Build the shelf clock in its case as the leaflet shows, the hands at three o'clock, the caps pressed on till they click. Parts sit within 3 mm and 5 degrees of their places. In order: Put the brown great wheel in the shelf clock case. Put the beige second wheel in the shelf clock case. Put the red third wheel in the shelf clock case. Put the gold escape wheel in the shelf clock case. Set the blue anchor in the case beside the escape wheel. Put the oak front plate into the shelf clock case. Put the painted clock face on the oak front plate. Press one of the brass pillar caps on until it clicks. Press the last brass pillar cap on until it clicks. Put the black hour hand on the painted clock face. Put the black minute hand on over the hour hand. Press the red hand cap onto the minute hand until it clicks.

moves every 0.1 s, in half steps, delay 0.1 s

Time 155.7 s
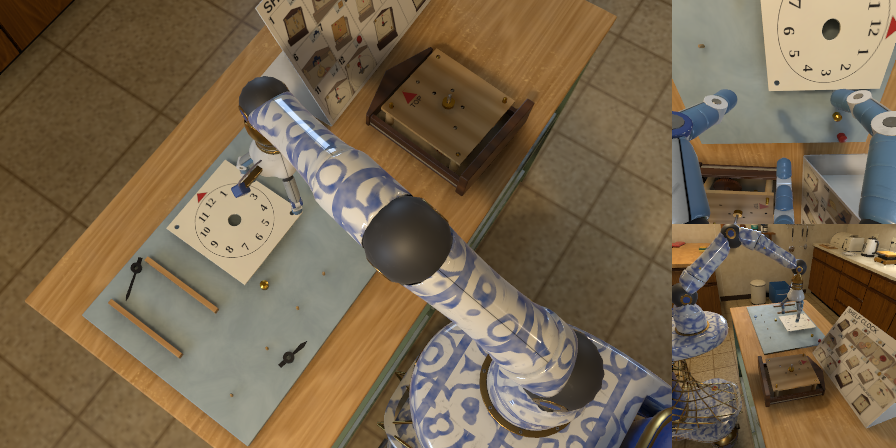C569 R467767368500600500462500592100t500442646i550529647m450529647e514677308

R411500444
R411504444
R413510445500498503500
R414524446500496503500
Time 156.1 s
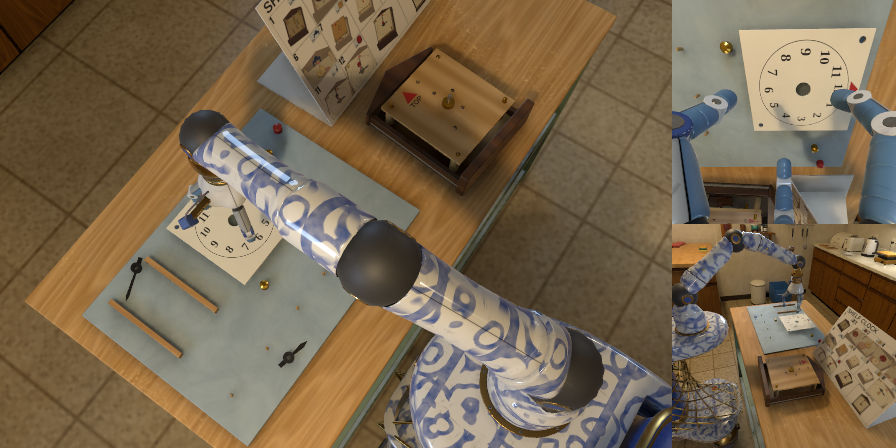C569 R447768356500600501460499592100t500442646i550529647m450529647e506684304

R423540452
R444562464
R467576480
R487568494
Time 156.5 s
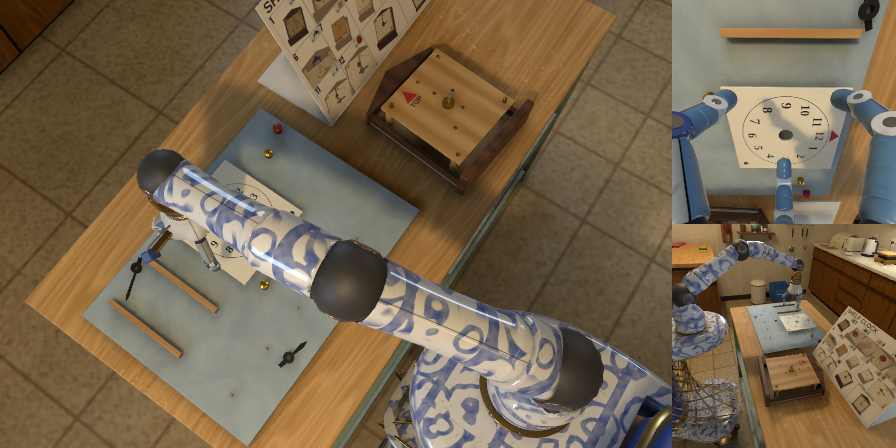C569 R434780348500600501459499591100t500442646i550529647m450529647e499696303

R497550500
R502526501
hold
hold
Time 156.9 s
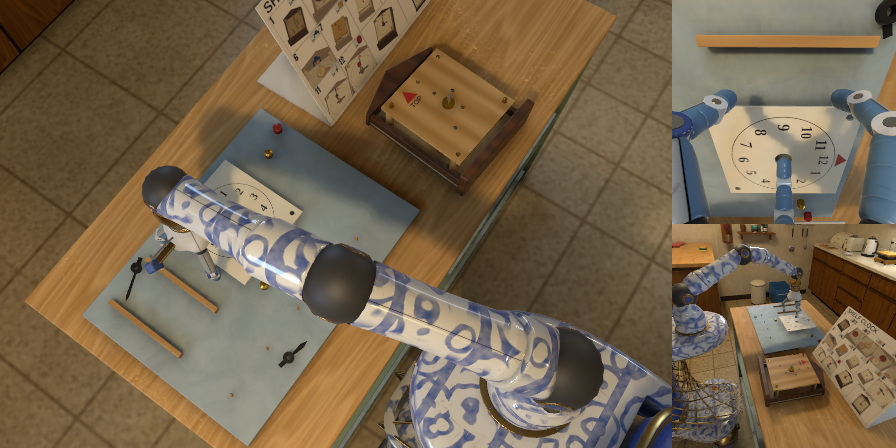C569 R433787348499600501459499591100t500442646i550529647m450529647e497698304

hold
Rt500511500i490495500m492505500
Rt500519500i487493500m495503501
Rt500517500i488493500m495503501
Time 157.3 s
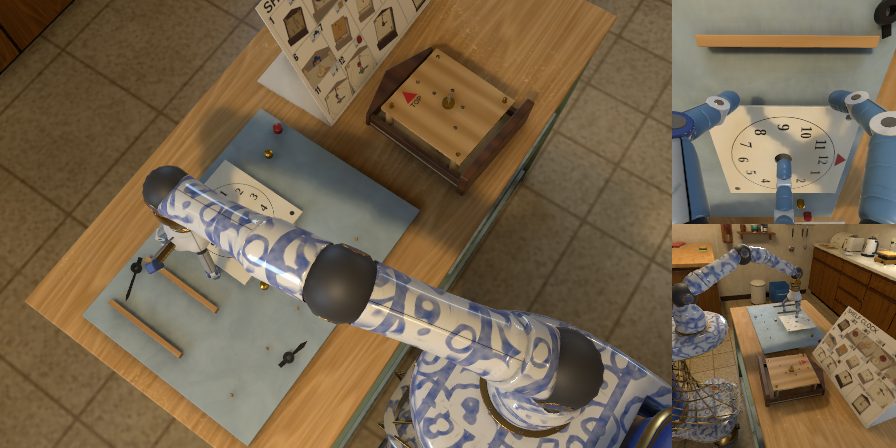C569 R433787348499600501459499591092t500452647i543525647m445532647e497698304

Rt500512500i489494500m496502501
Ri492495500m496502500
Rm495503500
Rm495503500
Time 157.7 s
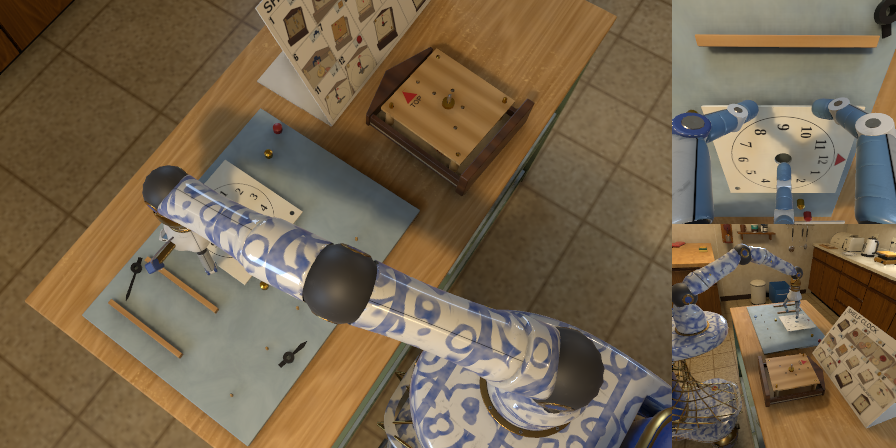C569 R433787348499600501459499591079t500464647i532519647m440535648e497698304

Rm495503500
Rm495503499
Rm495503499
hold
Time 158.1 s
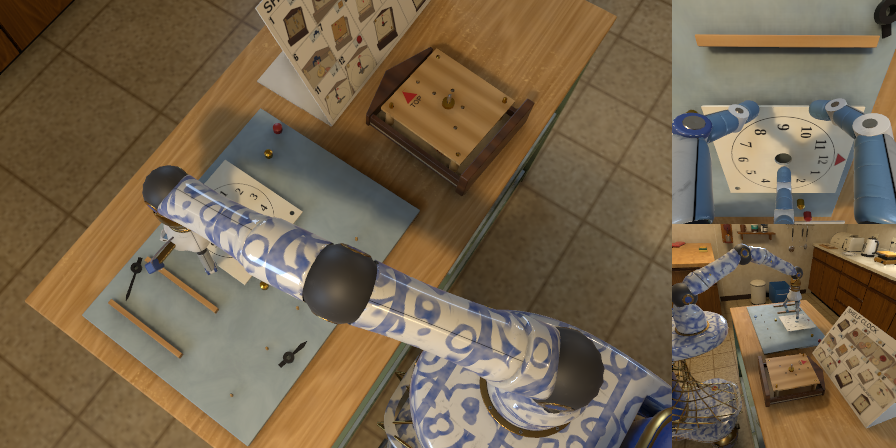C569 R433787348499600501459499591084t500464647i532518647m433539647e497698304

hold
R500514500
R500528500
R502530501
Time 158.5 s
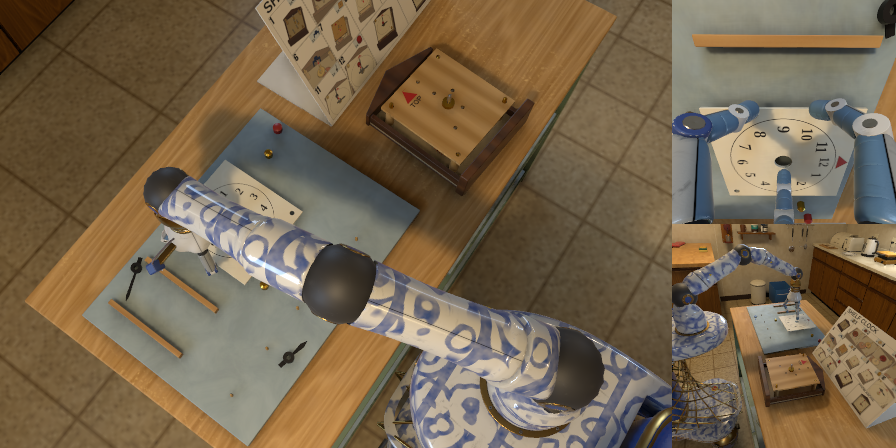C569 R433790348499600501459499591085t500464647i532518647m431540647e497700304

R502526501
R500516500
hold
hold
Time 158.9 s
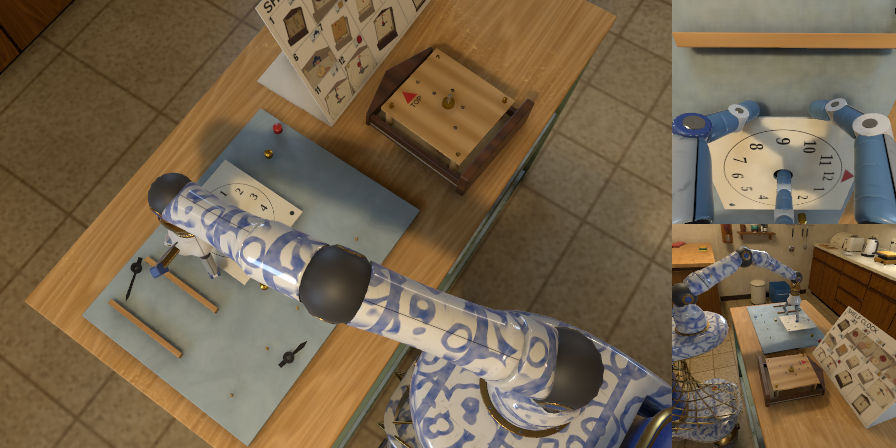C569 R433794348499600501459499591084t500464647i531518647m432539647e496701304

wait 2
Rm501499499
Rm504498501
Rm504497501
Rm505497501
hold
Rm504498500
Rm504498500
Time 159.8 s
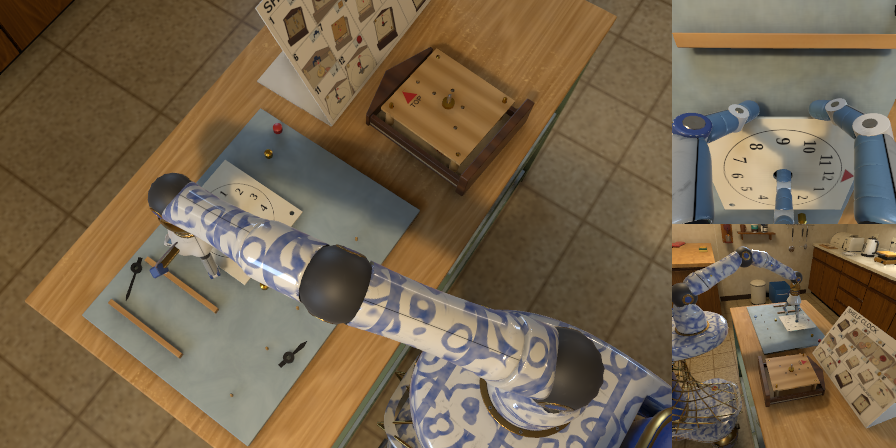C569 R433794348499600501459499591080t500464647i531518647m437536648e496701304

Rm504498500
Rm505498500
Rt500501500i499500500m506497500
Ri498500500
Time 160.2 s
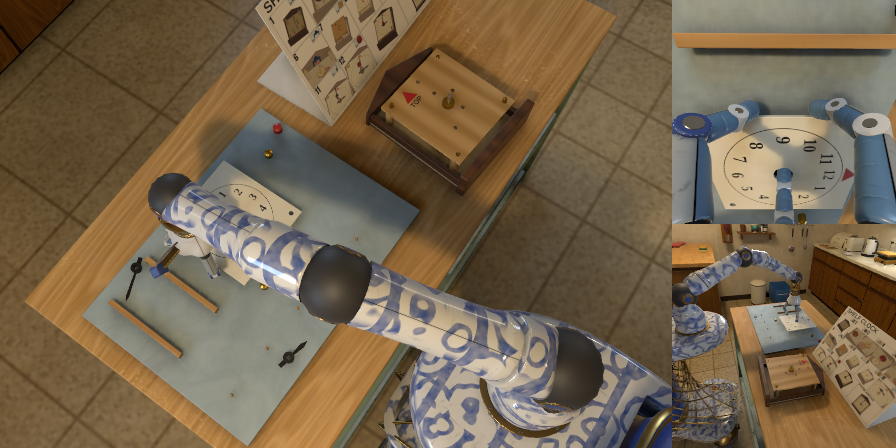C569 R433794348499600501459499591079t500464647i532517647m440535647e496701304

Rt500502499i497501499
Rt500503499i496502499m505497501
R500488500i496502499
R500476500
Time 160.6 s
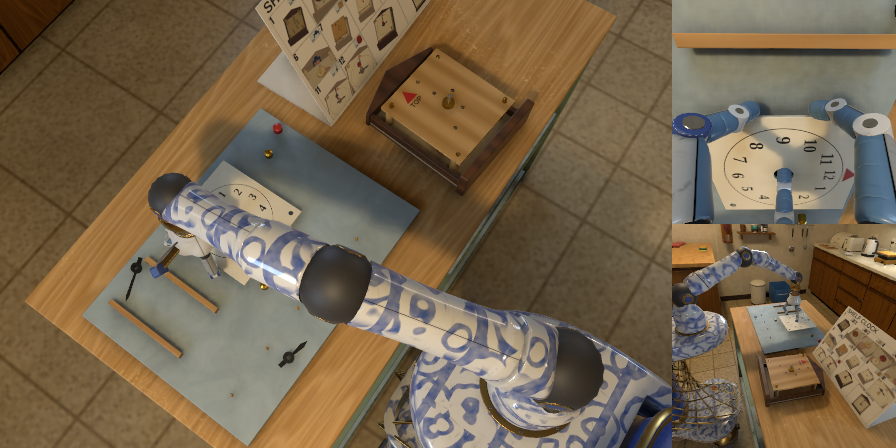C569 R433793348499600501459499591078t500465646i531518646m439535647e496701304

R501466498
R501462498
R502474501
hold
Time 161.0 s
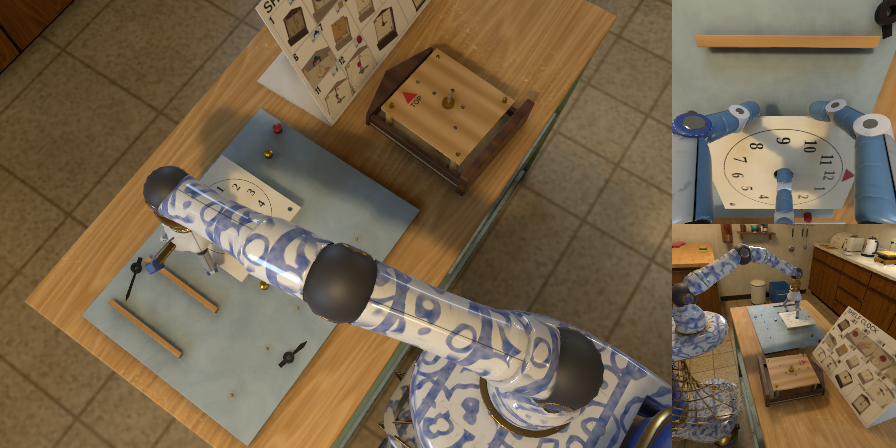C569 R433786348499600501459499591078t500465646i531518646m439535647e498698304

hold
hold
R500476500
R503452503
R521432510501498498500
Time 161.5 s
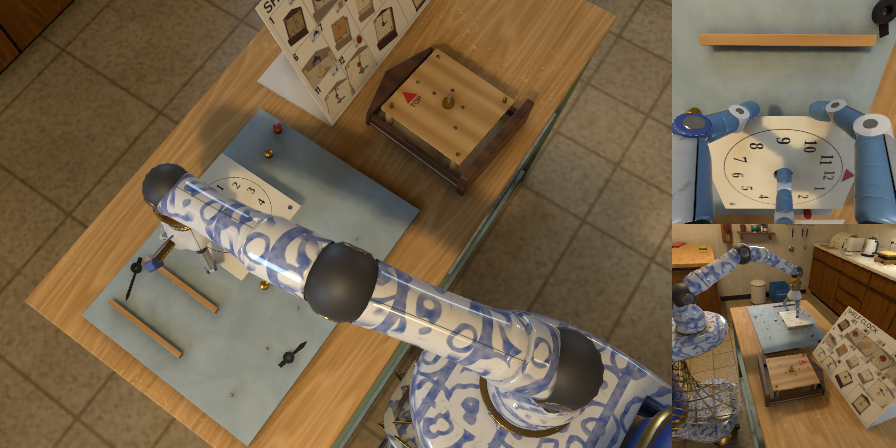C569 R433783348499600501459499591078t500465646i531519646m439535647e499695304

R541422523e528450492
R565434535500502500500
R581456544
R591476550500504497500
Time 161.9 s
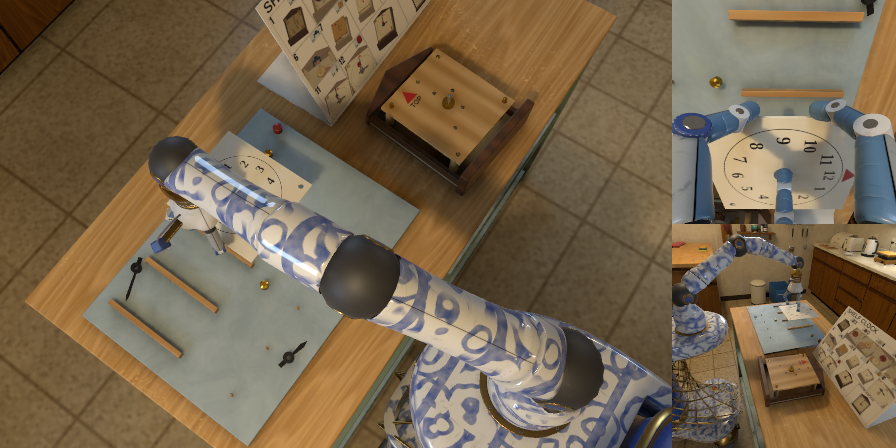C569 R444769354498600501459498591078t500465646i531519646m439535647e507683303

R593490552
R594496553
R594498553501502498500
R594498553501504498500
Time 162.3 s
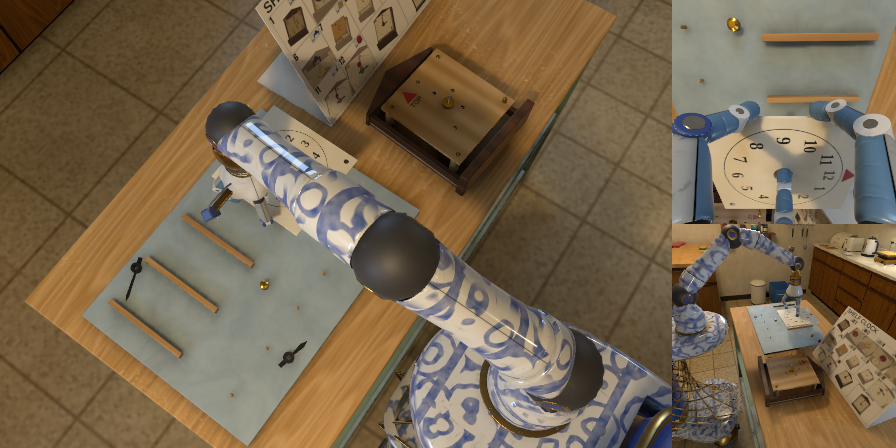C569 R465767365499600501461499592078t500465646i531519646m439535647e516675307

R596498551
R596498551500502497500
R594498553500502497500
R594500553500504497500e526492522
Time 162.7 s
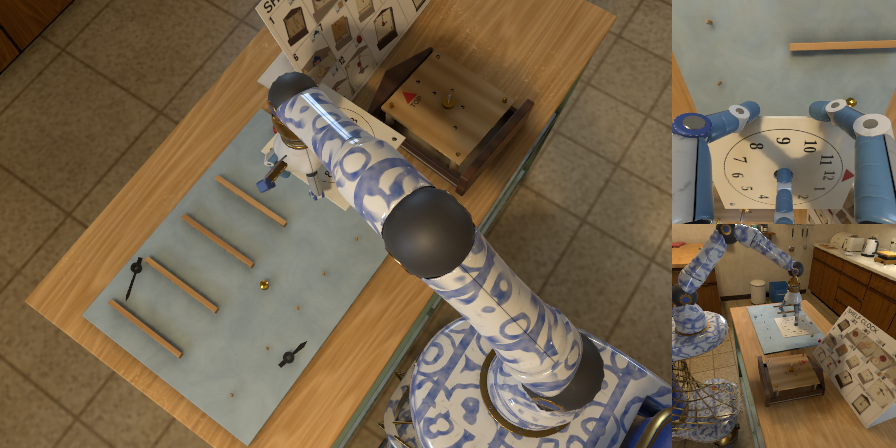C569 R486767377499600501463499593078t500465646i531519646m439535647e524670312

R594500553e524494524
R594498553501502498500e527494526
R594498553e529496531
R593500552501504498500e528500532
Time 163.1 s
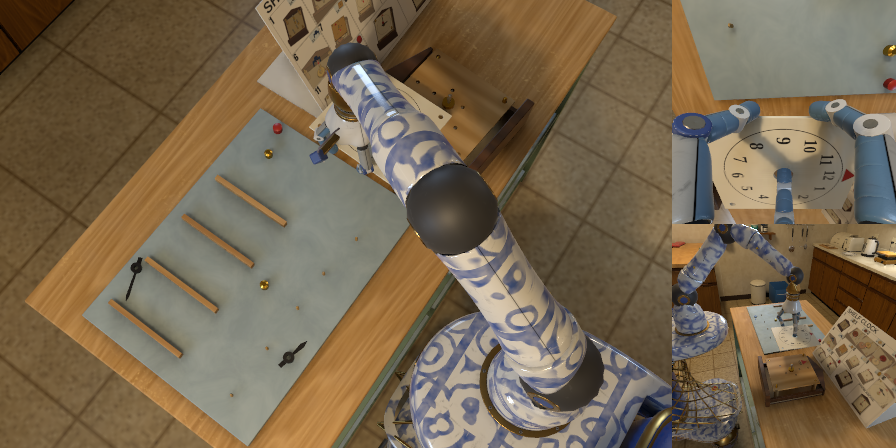C569 R508767388500600501464499593078t500465646i531519646m439535647e530669318

R592500553e526504534
R589506551e524508537
R583512545501502498500e521512537
R557522531
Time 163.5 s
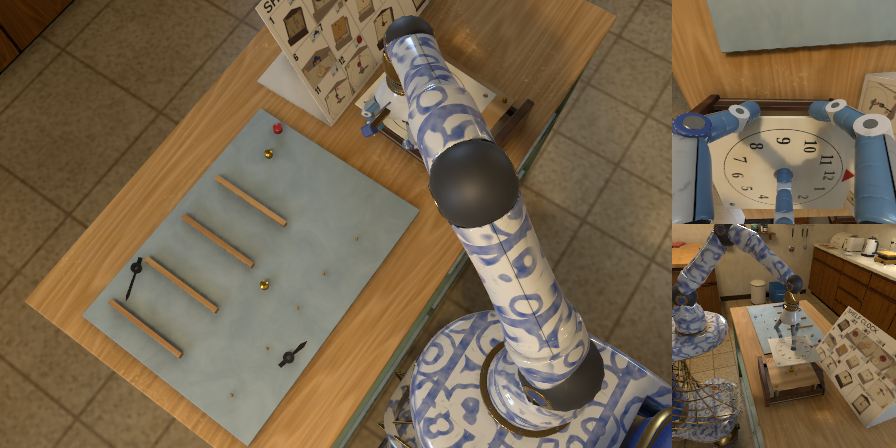C569 R528768399501600501466499594078t500465646i531519646m439535647e536671326

R532526518
R513516506
R503504503500502500500
hold
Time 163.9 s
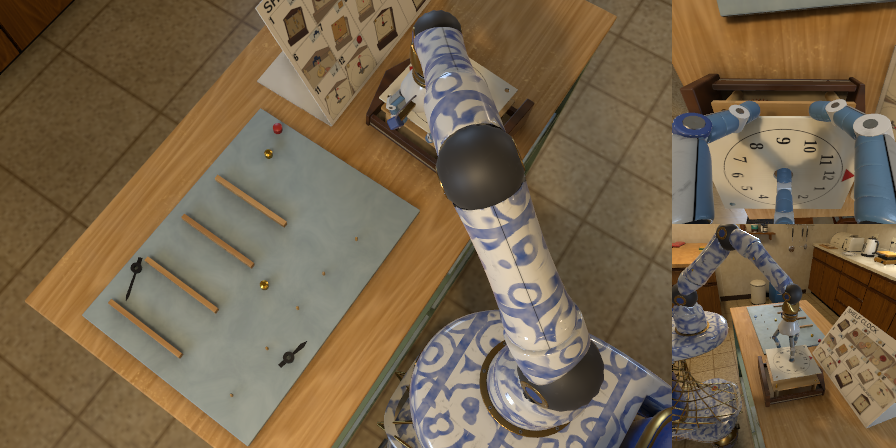C569 R534772403501600502467499594078t500465646i531519646m439535647e537672329

hold
hold
hold
R498508499503500500500
R498516499
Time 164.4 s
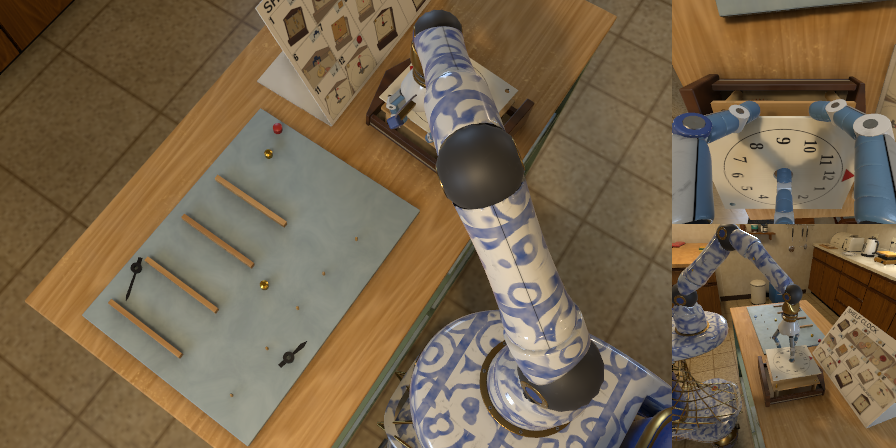C569 R534772403501600502467499594078t500465646i531519646m439535647e537673329

R498516499
R500514500
R500518500
R500520500
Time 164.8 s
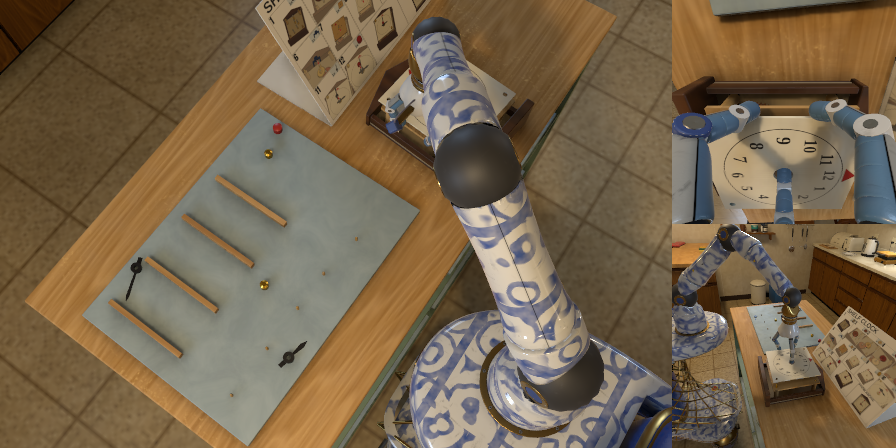C569 R534776403501600502467498594078t500465646i531519646m439535647e536674331

R502518501
R502512501
R500506500
hold
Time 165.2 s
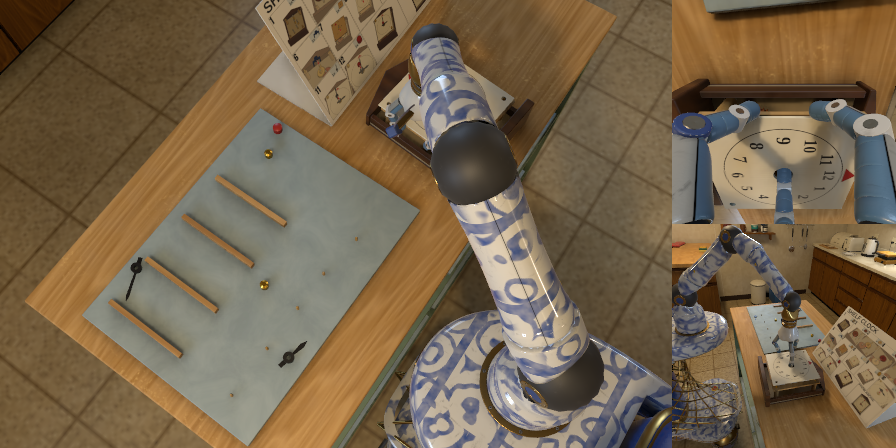C569 R534780403501600502467498594078t500465646i531519646m439535647e536675332

Rt500499500i501499500
Rt500498501i501498501
Rt500492501i506503501m498501500
Rt500489500i509507500m496502500
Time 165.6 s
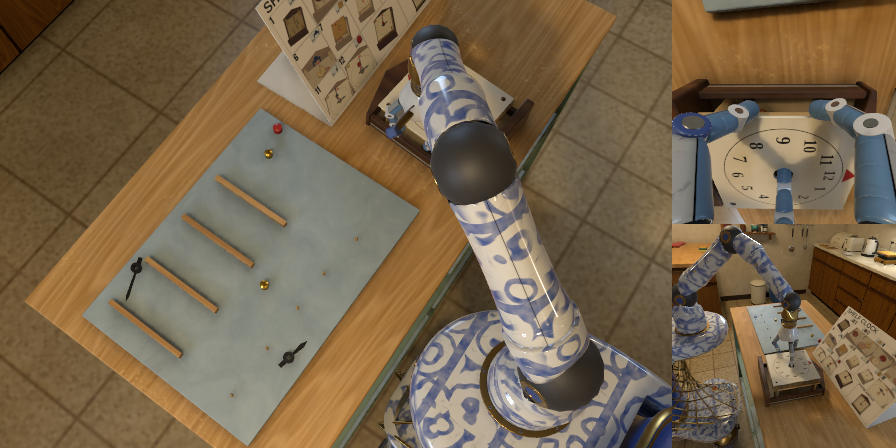C569 R534780403501600503467498594080t500463647i532517647m440535647e535675332

Rt500491499i506508499m495503500
Rt500500499i502503499m496502499
Rt500505500i498499500m497502499
Rt500505500i497497500m498501498
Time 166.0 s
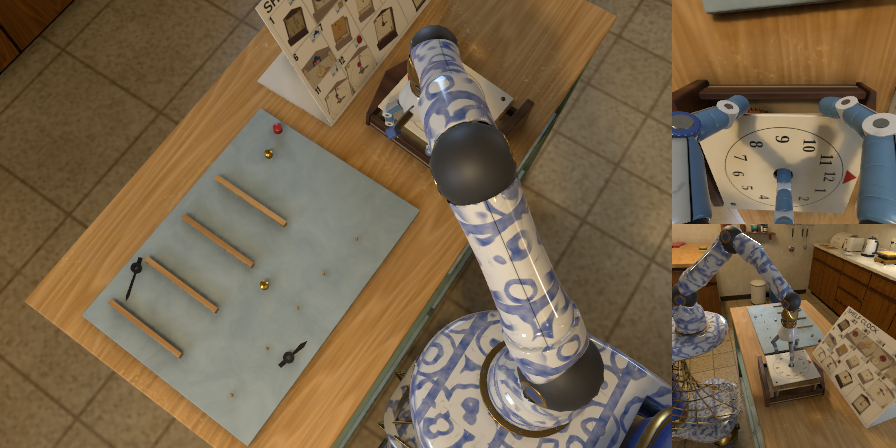C569 R534780403501600503467498594093t500455646i538524646m437537647e535675332

Rm499501498
Rm499501498
hold
R500500500
Rm497501500
Rm497501501
Rm499500502
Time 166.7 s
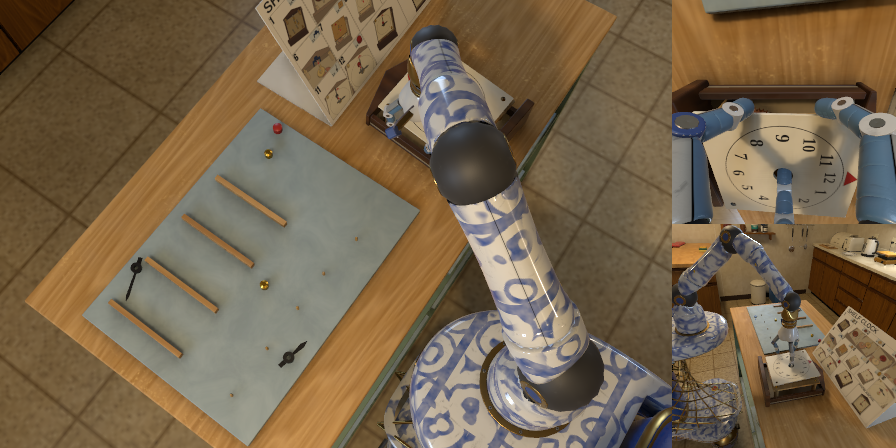C569 R534780403501600503467498594088t500459646i536521646m437537647e535675332

R500500500501498498500m499500501
R501496498509498492500m500499501
R501494496519498485500m500499500
R498496493526500480500m500500499
R497500495528500477500
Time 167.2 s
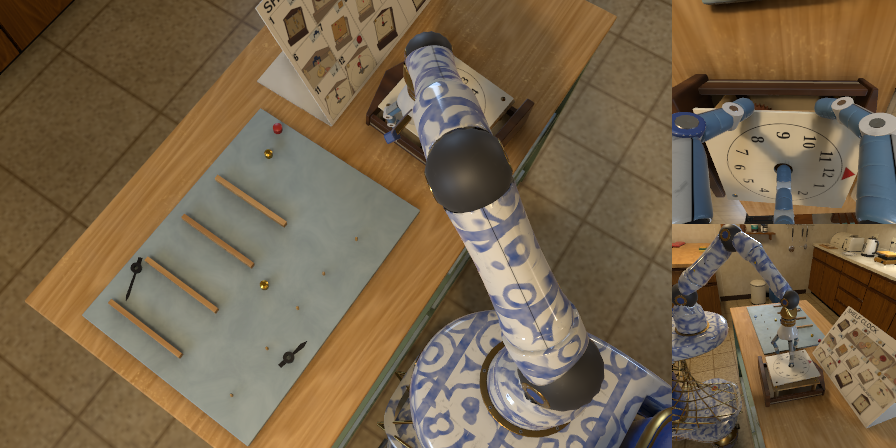C569 R534779403509599512466492594087t500459646i536521646m437536648e531673325

R495502493529500475500
R495502493528500477500
R498502496521500481500
R500502500513500488500
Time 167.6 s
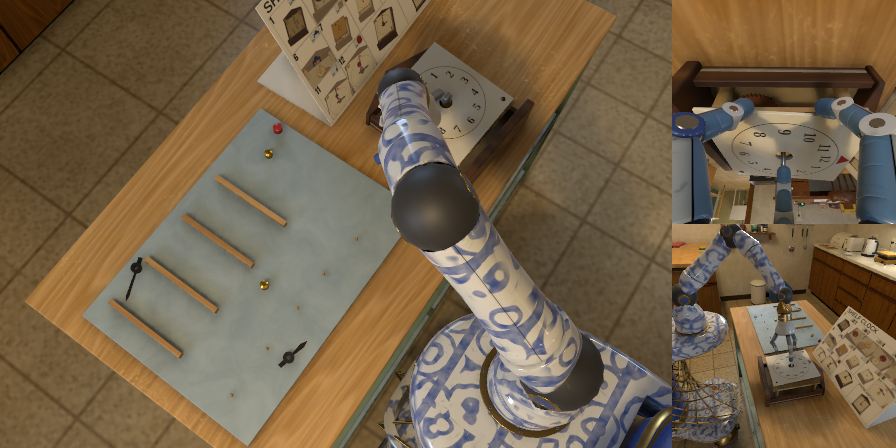C569 R534779402524592531463479591087t500459646i536521646m437536647e520675315

R502502504
R503502505
R506502505
R505504504
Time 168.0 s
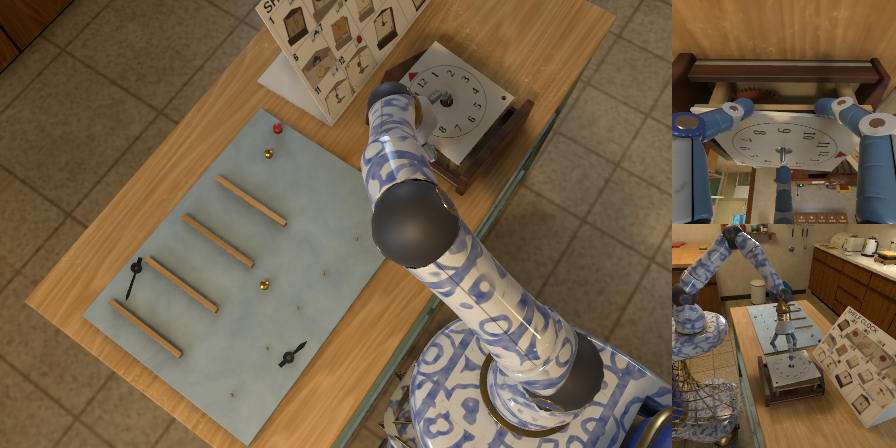C569 R534779403528590535463477590087t500459646i536521646m437536647e518676315

R503504505
R503502505
R500496500499500502500i500499500
R495490493497500503500
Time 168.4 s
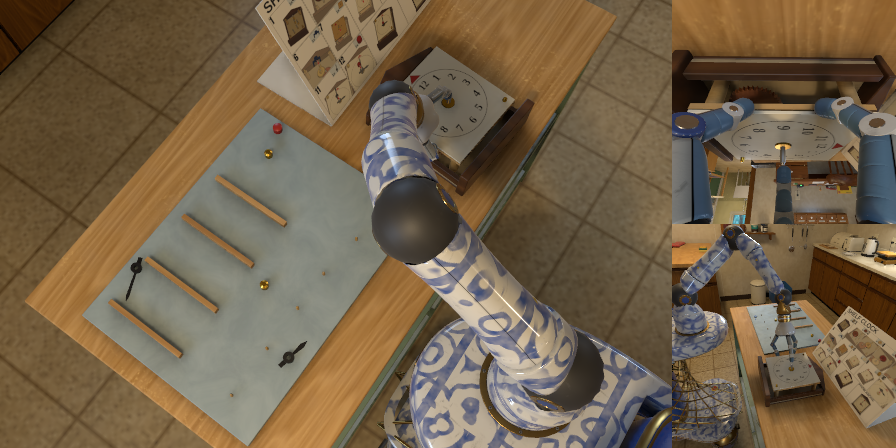C569 R535780404528590535463477590087t500459646i536521646m437536647e519676315

R495478493491500508500t500500501
R497470497488500511500
R500478500491500508500
hold
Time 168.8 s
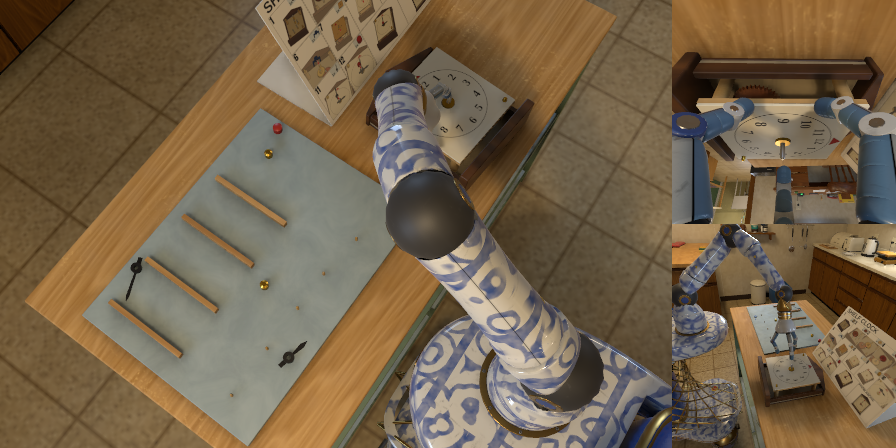C569 R534775403523593529464480591087t500459647i536521646m437536647e524672316

Rt500500499
hold
R500498500499500502500t500500496i499500497m502499500
R500488500489500509500t500504492i495497490m507496500
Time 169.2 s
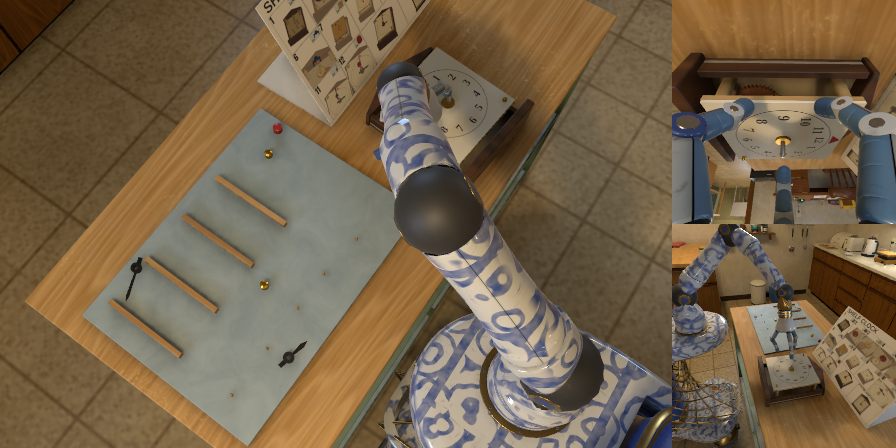C569 R534775402522593528464481591087t500459646i536520646m437536647e525672317

R502478501477500517500t500508489i492495487m510494500
R500472500470500522500t500511490i491495490m510494500
R491472495472500523500t500509494i491495495m510494500
R479476482474500520500i493496499m511494500
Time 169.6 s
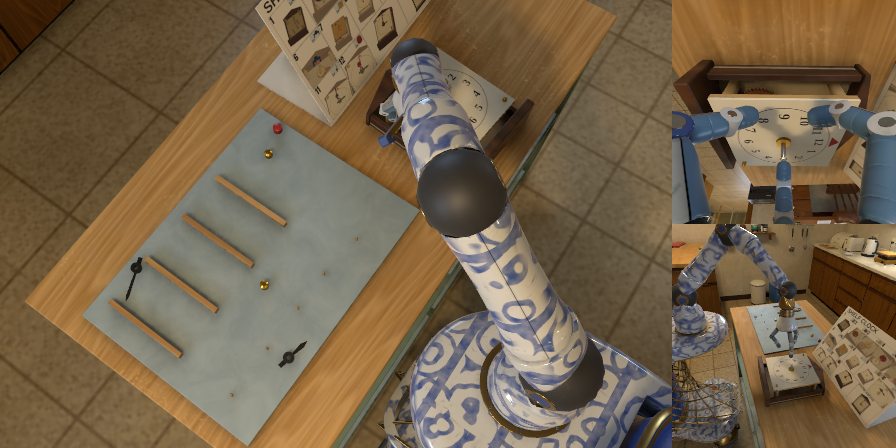C569 R533771402510599512466492594064t500469634i526515633m448530647e534670323

R468482470478500516500m511494500
R451488452488500511500m511494498e496490480
R435492435t500501500m510494494
R424494426t500502500m510494490
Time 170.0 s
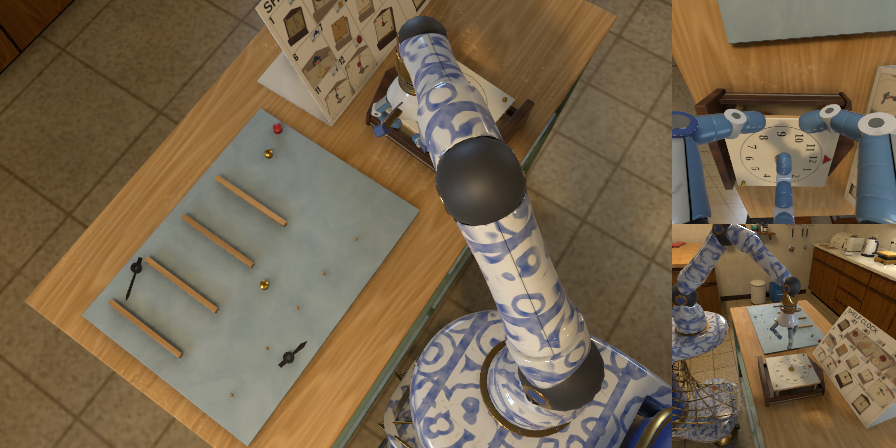C569 R524767393500600501466499594048t500473633i521512633m462522645e534667319

R422498425t500503500m511494489
R421500423498498499500t500503500m510495492
R421500423m509495496
R421500423t500499499i497499498m504498497
